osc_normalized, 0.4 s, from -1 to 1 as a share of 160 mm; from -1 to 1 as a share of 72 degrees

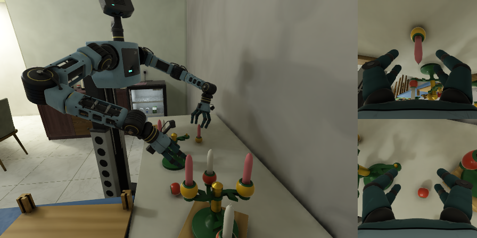R 453 -377 159, 57 36 -73, 54 -84 1, 76, tips 19 -46 131, 19 46 131, -19 46 131, -19 -46 131. L 495 41 126, -23 -26 -94, 74 -67 0, 72, tips 19 43 131, 19 -44 131, -19 -44 131, -19 44 131. Base. Camera 584 -953 532, -20 92 -35, 98 20 -2

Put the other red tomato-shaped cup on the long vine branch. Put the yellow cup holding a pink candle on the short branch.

[-0.044, -0.133, -0.350, 0.040, -0.068, -0.093, -0.35, 0.000, 0.000, 0.000, 0.000, 0.000, 0.000, 0.000, 0.000, 0.000, 0.000, 0.000, 0.000, 0.002, -0.002, -0.195, -0.129, 0.040, 0.426, -0.28, 0.000, 0.000, 0.000, 0.000, 0.000, 0.000, 0.000, 0.000, 0.000, 0.000, 0.000, 0.000, 0.000, 0.000, 0.000]
